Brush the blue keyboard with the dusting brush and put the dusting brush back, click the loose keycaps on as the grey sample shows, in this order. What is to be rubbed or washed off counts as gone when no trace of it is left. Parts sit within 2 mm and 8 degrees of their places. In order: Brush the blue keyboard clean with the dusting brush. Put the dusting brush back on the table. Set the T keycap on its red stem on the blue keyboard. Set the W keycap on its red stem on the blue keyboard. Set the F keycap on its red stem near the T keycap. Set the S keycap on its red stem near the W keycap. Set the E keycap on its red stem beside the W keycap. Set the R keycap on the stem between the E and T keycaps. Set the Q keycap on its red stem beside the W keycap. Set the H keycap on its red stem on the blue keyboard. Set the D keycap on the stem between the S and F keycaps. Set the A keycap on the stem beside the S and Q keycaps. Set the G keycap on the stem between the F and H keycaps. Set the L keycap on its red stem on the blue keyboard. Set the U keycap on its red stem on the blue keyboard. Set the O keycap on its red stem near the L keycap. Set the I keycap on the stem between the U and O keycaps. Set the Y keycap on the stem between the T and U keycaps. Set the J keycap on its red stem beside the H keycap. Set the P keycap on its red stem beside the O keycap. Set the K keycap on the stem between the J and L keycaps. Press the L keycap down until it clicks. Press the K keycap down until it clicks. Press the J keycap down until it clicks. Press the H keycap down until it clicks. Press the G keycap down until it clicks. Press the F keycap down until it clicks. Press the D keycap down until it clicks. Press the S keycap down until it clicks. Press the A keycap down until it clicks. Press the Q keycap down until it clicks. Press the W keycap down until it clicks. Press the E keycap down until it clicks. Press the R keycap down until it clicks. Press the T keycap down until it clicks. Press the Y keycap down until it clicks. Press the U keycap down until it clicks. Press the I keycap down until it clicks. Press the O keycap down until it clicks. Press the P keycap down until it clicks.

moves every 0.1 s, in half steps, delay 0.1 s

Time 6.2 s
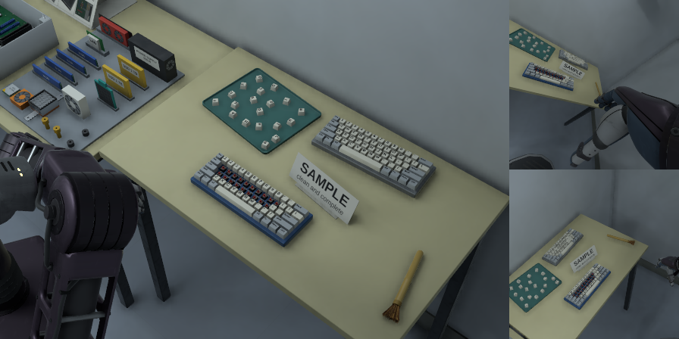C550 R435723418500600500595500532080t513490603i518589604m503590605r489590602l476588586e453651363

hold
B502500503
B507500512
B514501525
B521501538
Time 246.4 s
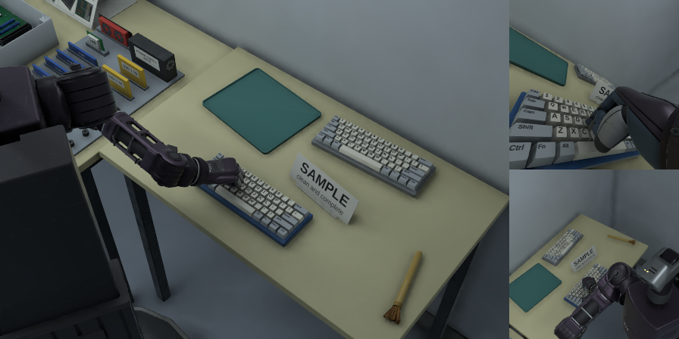C550 R481803500528594519590468528000t518537567i515540605m505537563r491533555l481533550e396751519

R488518505
R498522498
R500518498
R500504500e504500504
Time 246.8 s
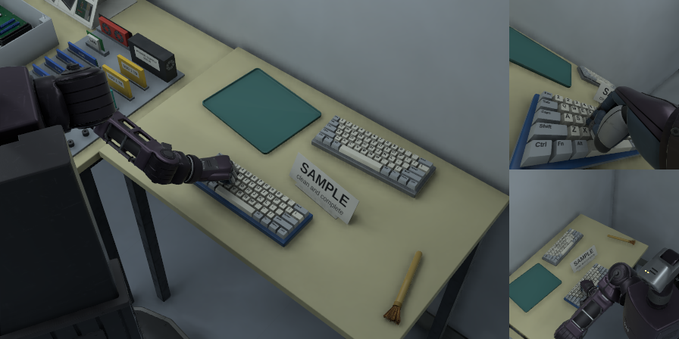C550 R479805501529594519590467528000t518537567i515540605m505537563r491533555l481533550e394751518

R498488502i499500500e505488514
R487486511e491480513
R476492520
R475508516
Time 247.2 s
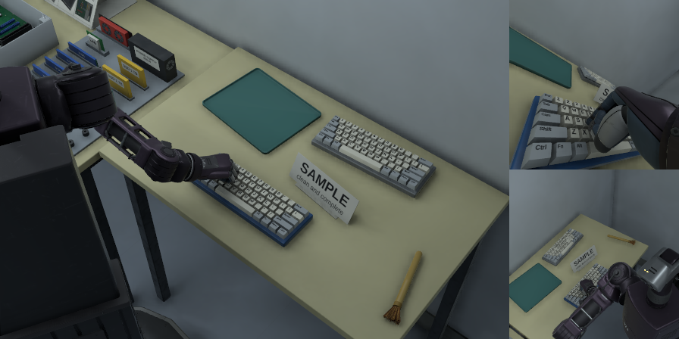C550 R478803502528594519590468528000t518537567i514540605m505537563r491533555l481533550e394749520

R487518507
R498522500
R500518498
R502504500i500499500
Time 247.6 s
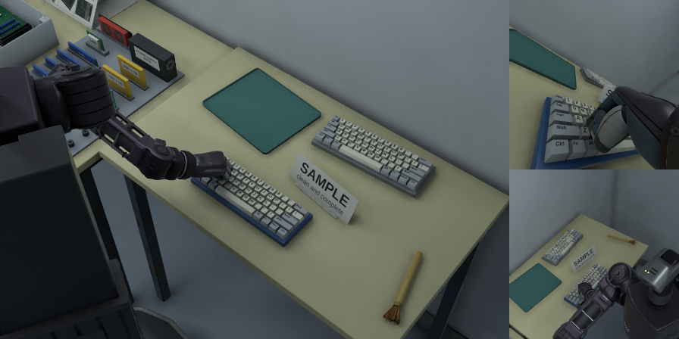C550 R475805504529594519590467528000t518537567i514540605m505537563r491533555l481533550e390748519

R498488502
R487488511
R474492521
R475508516
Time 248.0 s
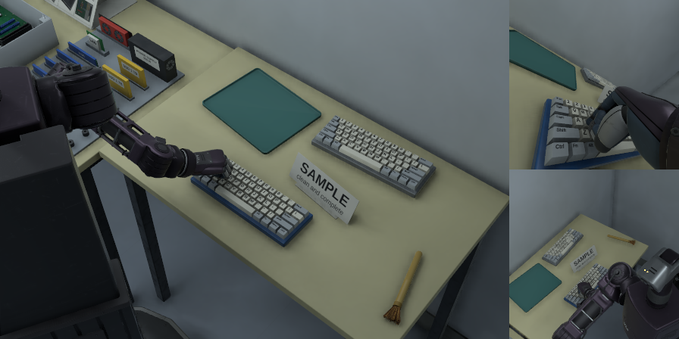C550 R474804505528594519590468528000t518537567i514540605m505537563r491533555l481533550e389747520

R489518507
R498522498
R500520498e506508497
R500504500i500501500e507498505
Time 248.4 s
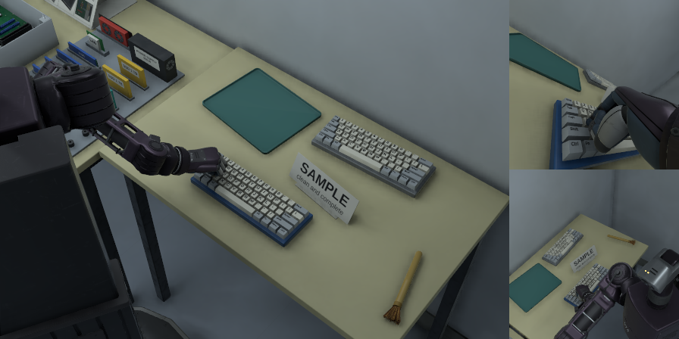C550 R471805507529594520590467528000t518537567i515540604m505537563r491533555l481533550e386745519

R502490502e509488515
R512488517i500499500e519480526
R515492529e529474533
R510506525e522486520
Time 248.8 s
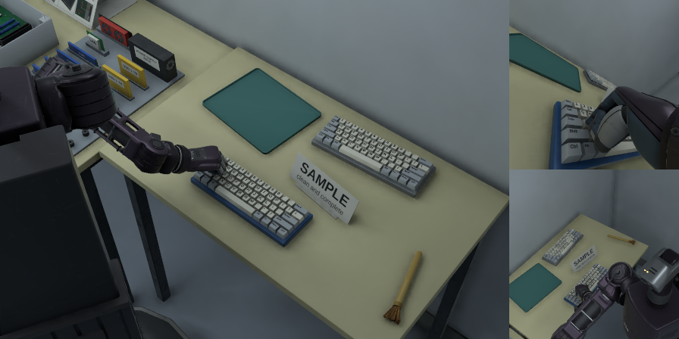C550 R473804510528594519590468528000t518537567i514541605m505537563r491533555l481533550e389742523

R503516510e510502503
R500520498
R498520498
R500504498
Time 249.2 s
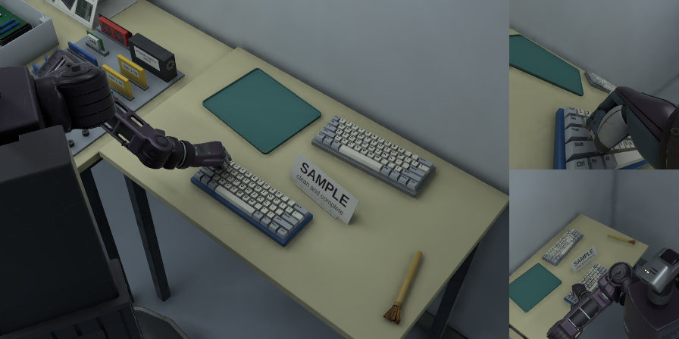C550 R474805512528594519590467528000t518537567i514540605m505537563r491533555l481533550e390742524

R500488498e503490508
R502486500e505488510
Re503492506
hold
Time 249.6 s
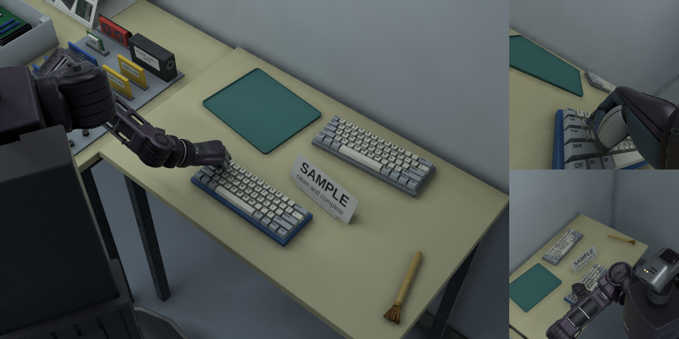C550 R474803512528594519590468528000t518537567i514540605m505537563r491533555l481533550e391741525

hold
hold
R513500485
R524502474
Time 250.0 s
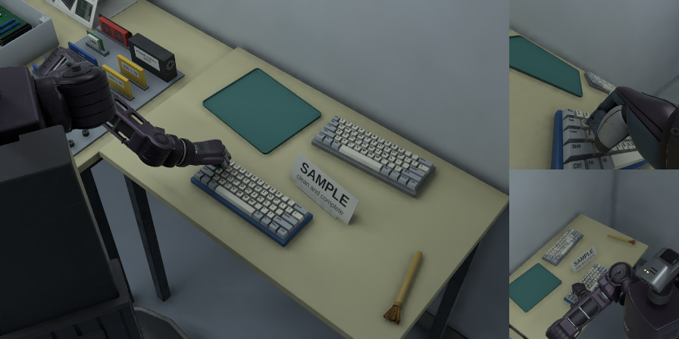C550 R474803512528594519590468528000t518537567i514540605m505537563r491533555l481533550e391741525

R522510478
R507518491
R500520498
R496518498
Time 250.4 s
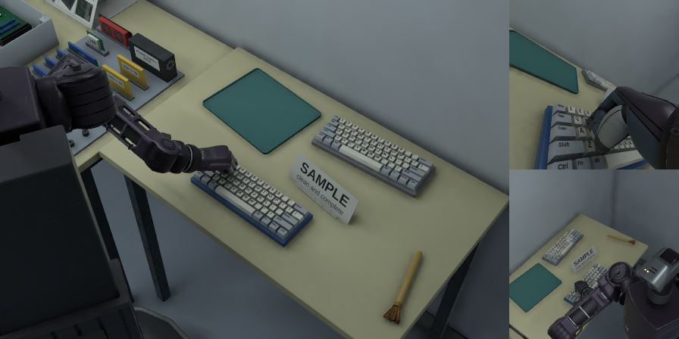C550 R477805509528594519590467528000t518537567i514540605m505537563r491533555l481533550e394745523

R498504500e504498504
R502488498e509488513
R515486487e523500510
R524492478e530516501
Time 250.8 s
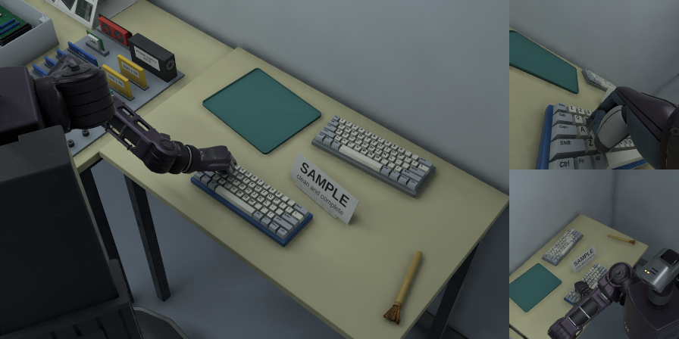C550 R478804508528594519590468528000t518537567i514540605m505537563r491533555l481533550e396744525

R518508480e523522492
R507518489
R500520496
R498518498
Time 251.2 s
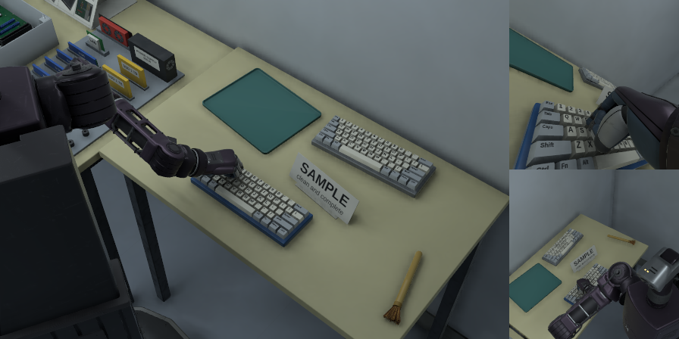C550 R481805505528594519590467528000t518537567i515540605m505537563r491533555l481533550e399748523

R498504500
R502488498e507492509
R515486487e521502508
R524492478e532516499
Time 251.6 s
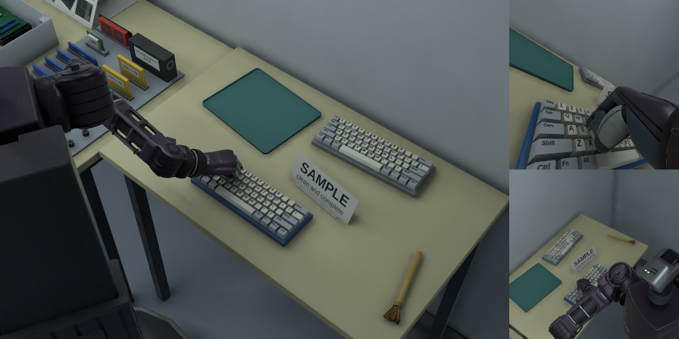C550 R481804505528594519590468528000t518537567i514540605m505537563r491533555l481533550e400747524

R518508480e521522490
R507518489
R498520496
R496518498
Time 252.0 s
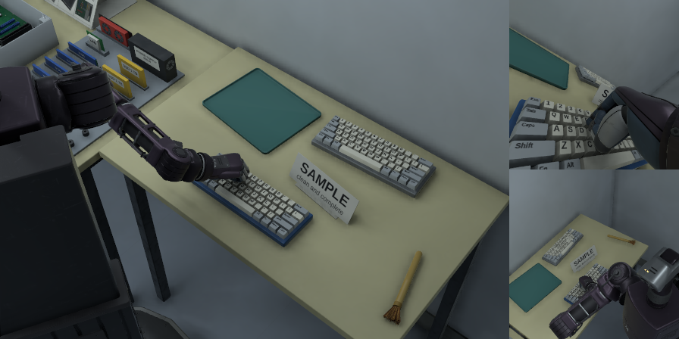C550 R485805502528594519590467528000t518537567i514540605m505537563r491533555l481533550e403751523

R500504500
R504488498
R515486489
R522492478
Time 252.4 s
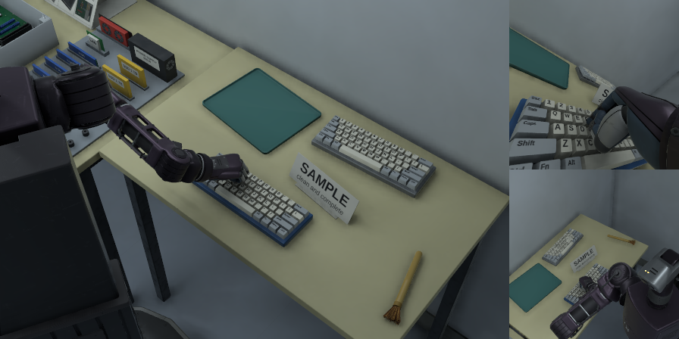C550 R485804502528594519590468528000t518537567i514541605m505537563r491533555l481533550e403751523

R518506480
R507516489
R500520498
R496518500
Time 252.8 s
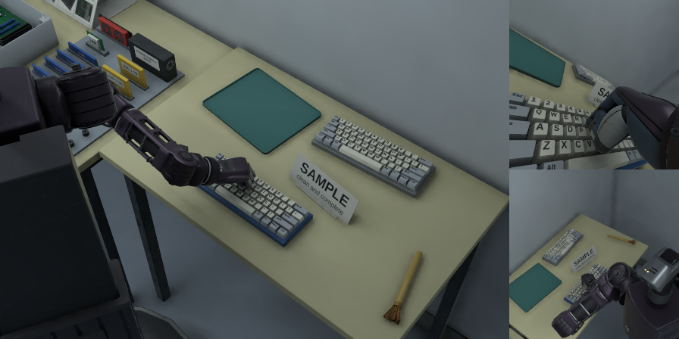C550 R488805499528594519590467528000t518537567i515540604m505537563r491533555l481533550e406754521

R498504500e504498504
R502488498e509494509
R515486489e520504502
R524492478e529514491
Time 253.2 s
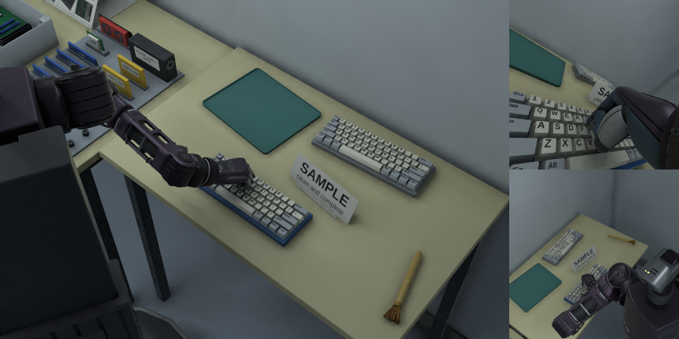C550 R488804499528594519590468528000t518537567i514541605m505537563r491533555l481533550e406753521

R518506480e523518488
R507518489e509512489
R498520498e499508492
R496518500e499506494
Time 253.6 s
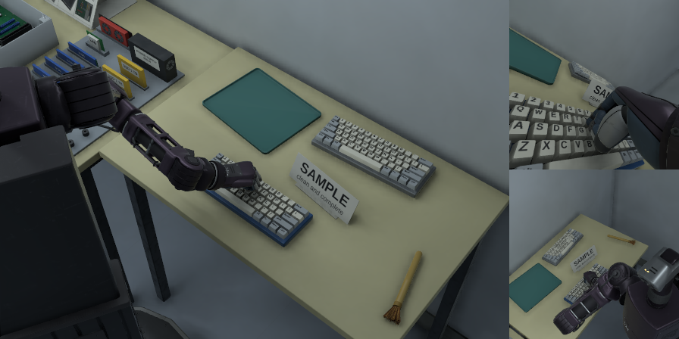C550 R492804496528594519590467528000t518537567i515540604m505537563r491533555l481533550e410756520

R498504500e500500502
R500488500e503494508
R502484500
R498488500
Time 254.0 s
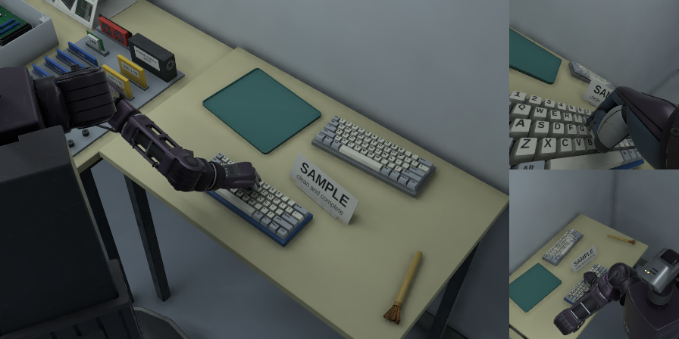C550 R492804496528594519590468528000t518537567i514540605m505537563r491533555l481533550e411756520

hold
hold
hold
R513502489
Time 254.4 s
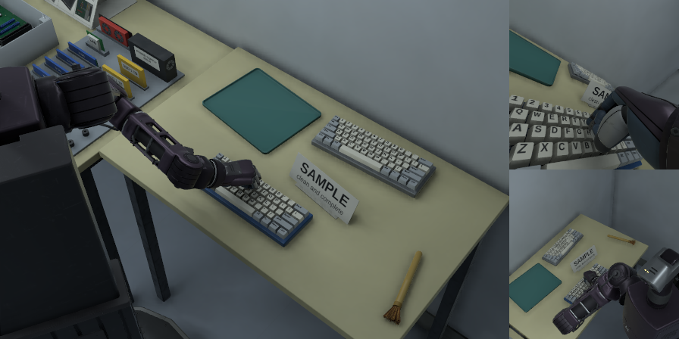C550 R492803496528594519590468528000t518537567i514540605m505537563r491533555l481533550e410755520

R524504480
R520510482
R507518491
R498520498
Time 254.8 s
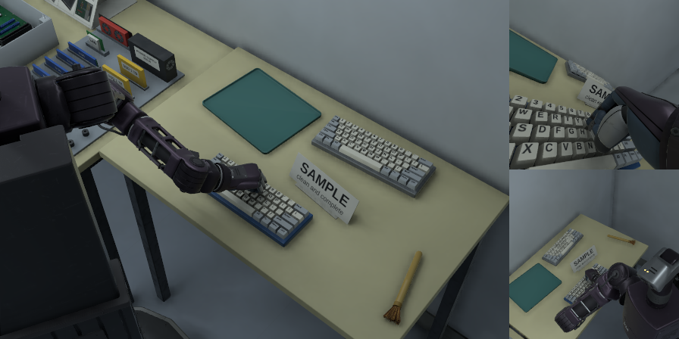C550 R495804493528594519590468528000t518537567i514540605m505537563r491533555l481533550e414759518

R496518498
R498504500e504498504
R502488498
R515486489e511510491
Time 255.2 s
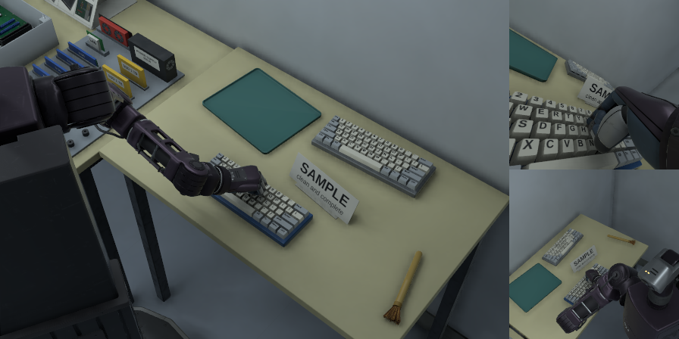C550 R495805493528594519590467528000t518537567i514541605m505537563r491533555l481533550e414758518

R524490478e511526471
R518506478
R507518489
R500522498
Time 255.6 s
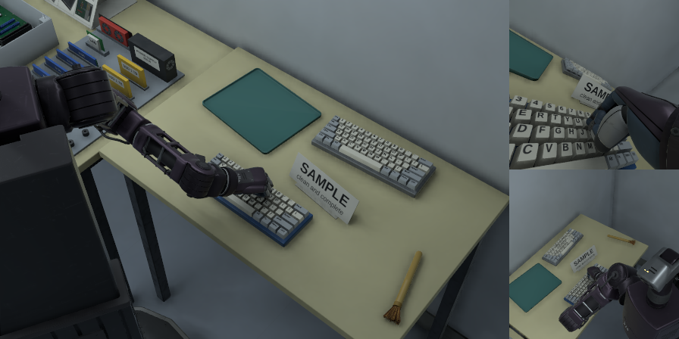C550 R499804490528594519590468528000t518537567i514540605m505537563r491533555l481533550e416762514

R496518500
R498504500
R502488500
R515486489
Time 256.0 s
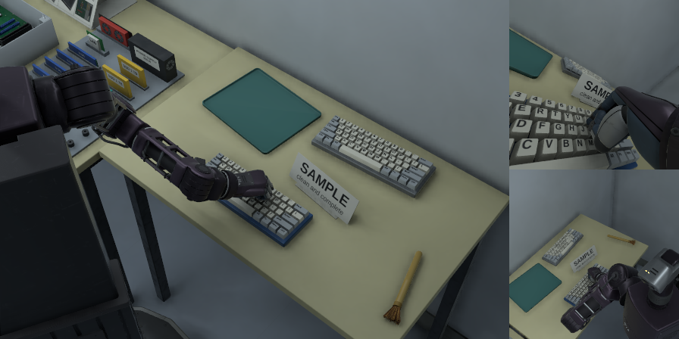C550 R499805490528594519590468528000t518537567i514541605m505537563r491533555l481533550e416763513

R522492478
R516506480e511522471
R507516489e493520472
R500520498
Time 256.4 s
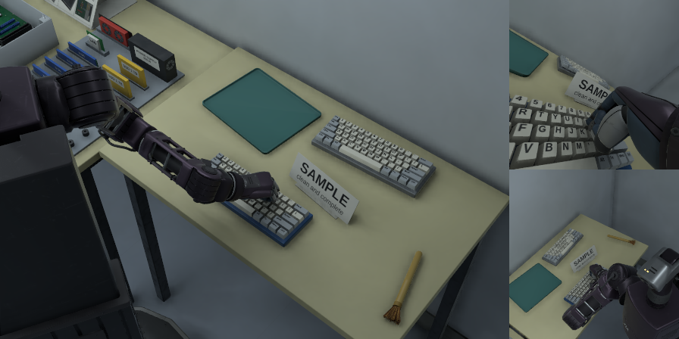C550 R502804487528594519590468528000t518537567i514540605m505537563r491533555l481533550e418766509

R498518500
R498504500
R502488498
R515486489
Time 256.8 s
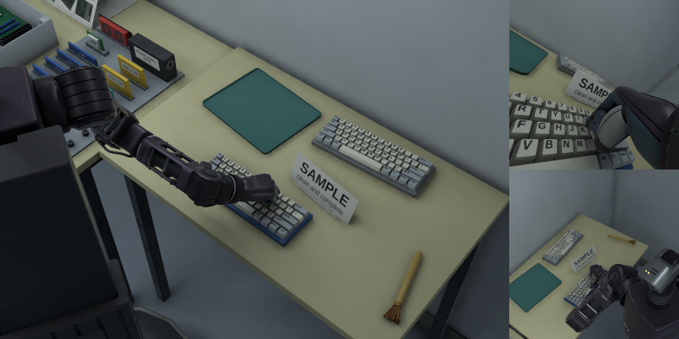C550 R502805487528594519590467528000t518537567i514541605m505537563r491533555l481533550e417766509

R524490478e522516476
R516506480e509520469
R507516489e495516472
R500520498
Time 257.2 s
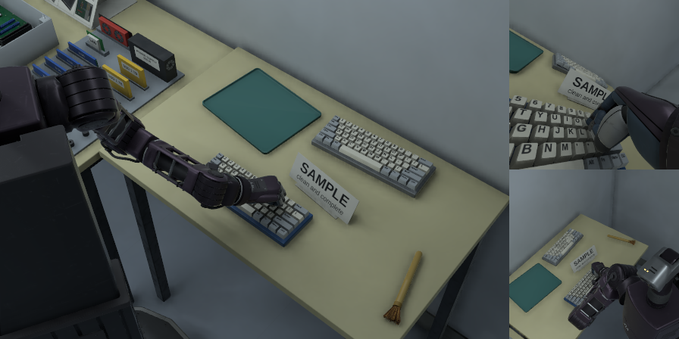C550 R506804484528594519590468528000t518537567i514540605m505537563r491533555l481533550e420769505

R496518500
R498504502
R498488502
R500484502
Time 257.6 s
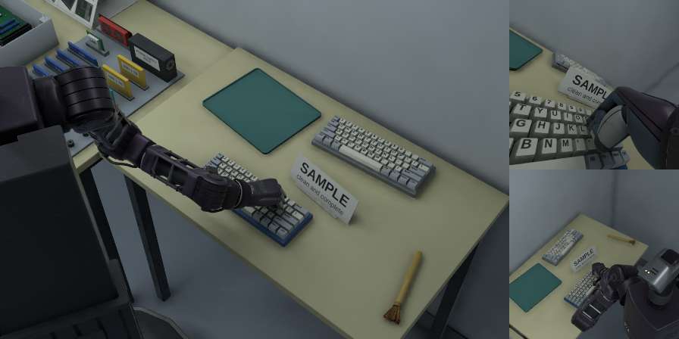C550 R506805484528594519590468528000t518537567i514541605m505537563r491533555l481533550e419770503

hold
hold
hold
hold
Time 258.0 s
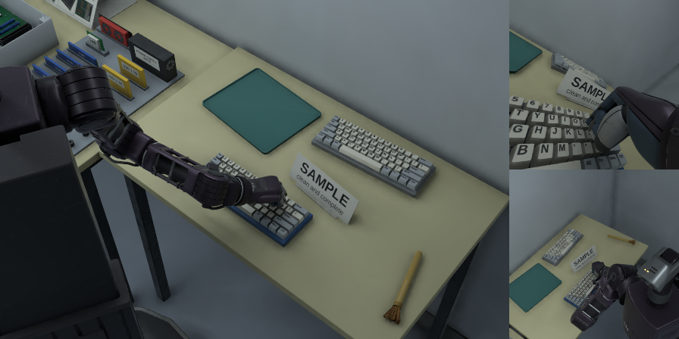C550 R506803484528594519590468528000t518537567i514540605m505537563r491533555l481533550e419770503

R498490500
R496480498
R481470492495506509500
R464466485490516519500e501478536
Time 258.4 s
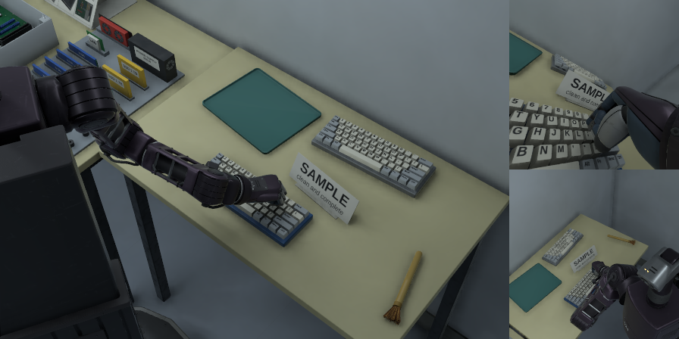C550 R506800483527594518590468528000t518537567i514540605m505537563r491533555l481533550e419769504

R443472475483526532500e499466552
R431482468479530538500e499462554
R437490470483528536500e500468542
R454494476488520527500e503476528
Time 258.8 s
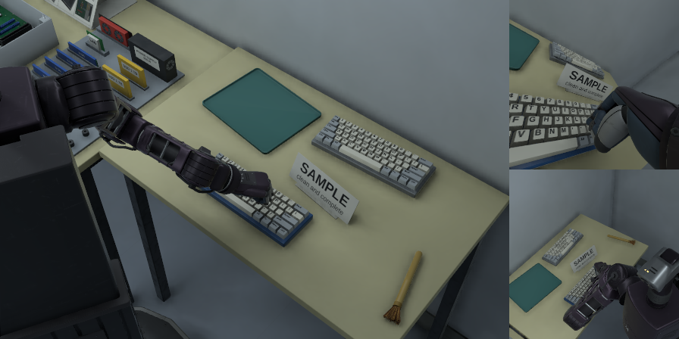C550 R494796478509599505599490514000t518537567i514540605m505537563r491533555l481533550e418763514

R475498488494510517500e503486514
R489498495497504506500e503494506
hold
hold
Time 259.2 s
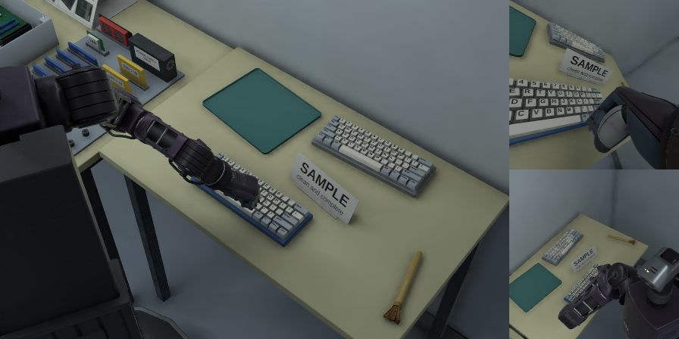C550 R489796476500600501600500508000t518537567i514540605m505537563r491533555l481533550e418761516

hold
R500490500e525476526
R500482500e553448553
R500474500e587412574
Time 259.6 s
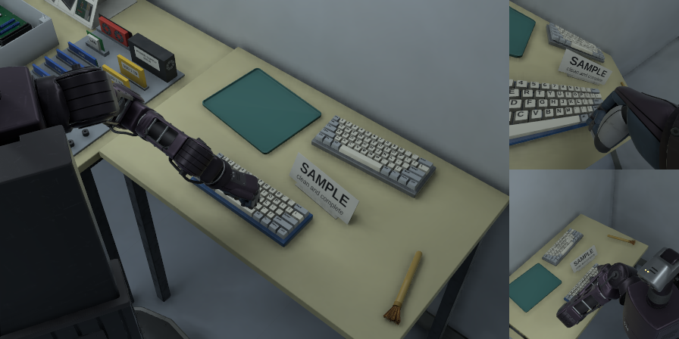C550 R490794476500600501600500507000t518537567i514540605m505537563r491533555l481533550e423756520

R498472500e601394569
R498470500e591400552
R496476498e569422530
Re539456512
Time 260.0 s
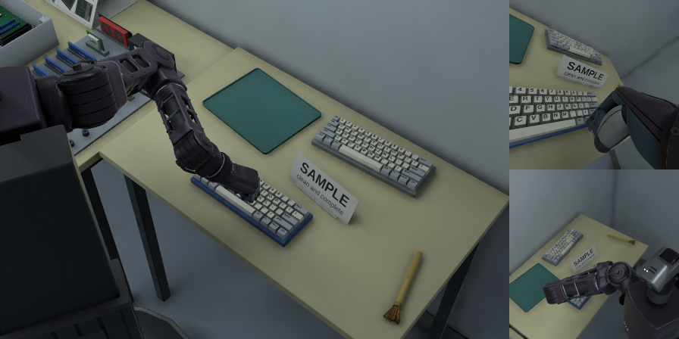C550 R490789476500600501600500507000t518537567i514540605m505537563r491533555l481533550e437741530

R498494498
R498498498
hold
hold
hold
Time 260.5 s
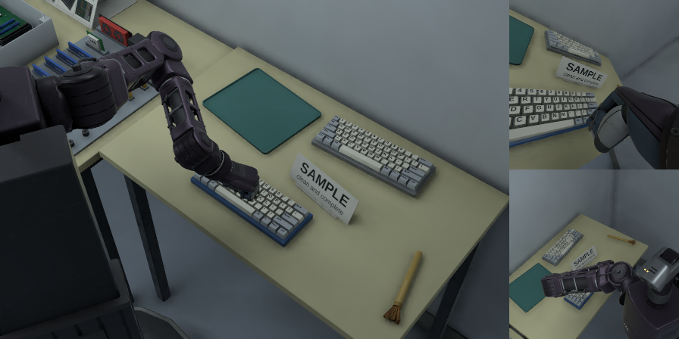C550 R489788476500600500600500508000t518537567i514540605m505537563r491533555l481533550e442736531

hold
Rt500500507i499507502m500500503r500500501
Rt498493525i499523504m499501517r500499511l501498505
Rt496472535i501537502m498518535r499509533l500500522
Rt496457527i503535499m498546537r498540544l497521539
Rt497462511i504525496m499544523r498554532l494551531
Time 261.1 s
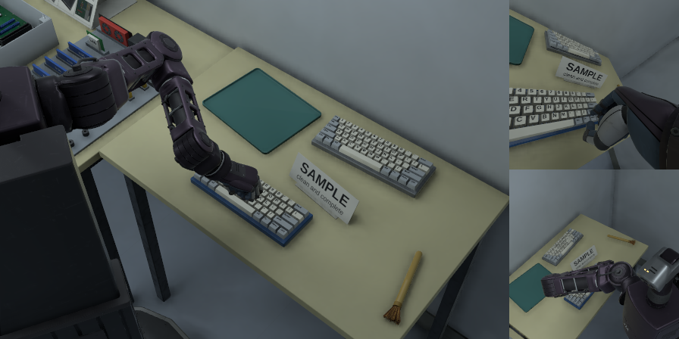C550 R489788476500600500600500508040t514512604i515575608m503555599r490544591l481534576e442736531

Rt499477500i503514497m500530506r500540512l495552511
Rm500515500r500521500l499529497
Rr500509498l500512495
hold
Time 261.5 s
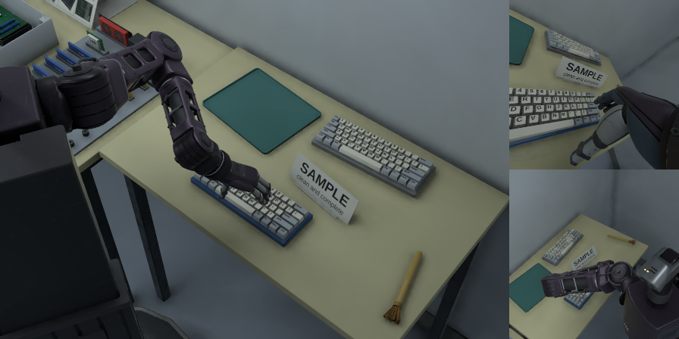C550 R489788476500600500600500508080t513490603i518589604m503588606r490588603l477583588e442736531

R498492500
R498480500r500501500e500480500
R498462500e500462500
R498450498e502450500
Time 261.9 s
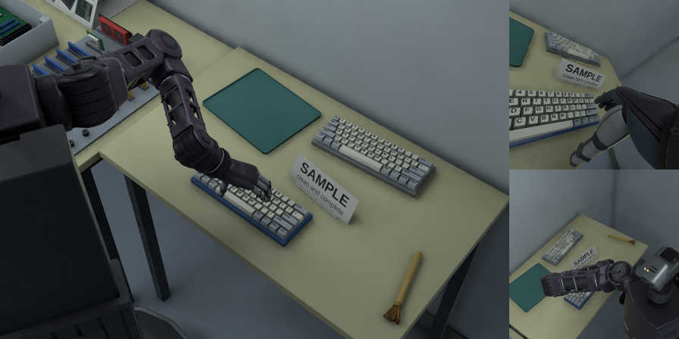C550 R489784476500600500600500508080t513490603i518589604m503589606r489590602l476586587e442732532

R498442498e502450502
R500446498e502452502
R500452500e500454500
R498456500e500454500
